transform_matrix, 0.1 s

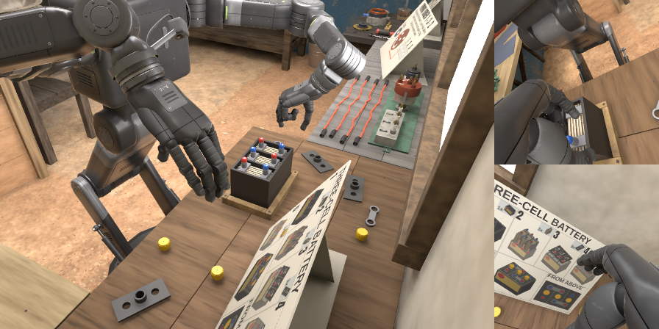R 472 -289 340, 0 0 -100, 100 0 0, 96, tips 15 -12 123, 21 106 124, 4 106 125, -13 107 122, -28 104 102. L 398 170 173, 0 -1 -100, 92 38 0, 28, tips 15 -17 125, 15 -76 126, 6 -44 74, -10 -40 66, -21 -39 59. Base. Camera 780 -587 671, -46 65 -61, 81 58 2
right matrix: 0.000 1.000 -0.003 0.472 1.000 0.000 0.001 -0.289 0.001 -0.003 -1.000 0.340; gripper: 0.096; thumb: 0.015 -0.012 0.123; index: 0.021 0.106 0.124; middle: 0.004 0.106 0.125; ring: -0.013 0.107 0.122; little: -0.028 0.104 0.102
left matrix: -0.383 0.924 -0.003 0.398 0.924 0.383 -0.006 0.170 -0.004 -0.005 -1.000 0.173; gripper: 0.028; thumb: 0.015 -0.017 0.125; index: 0.015 -0.076 0.126; middle: 0.006 -0.044 0.074; ring: -0.010 -0.040 0.066; little: -0.021 -0.039 0.059
base: 0.000 0.000 0.000

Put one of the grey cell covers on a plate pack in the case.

right matrix: 0.000 1.000 -0.004 0.472 1.000 0.000 0.001 -0.290 0.001 -0.004 -1.000 0.340
left matrix: -0.500 0.866 -0.003 0.412 0.866 0.500 -0.005 0.198 -0.003 -0.005 -1.000 0.166; gripper: 0.012; thumb: 0.016 -0.030 0.122; index: 0.017 -0.058 0.122; middle: 0.006 -0.044 0.072; ring: -0.010 -0.040 0.064; little: -0.021 -0.040 0.057
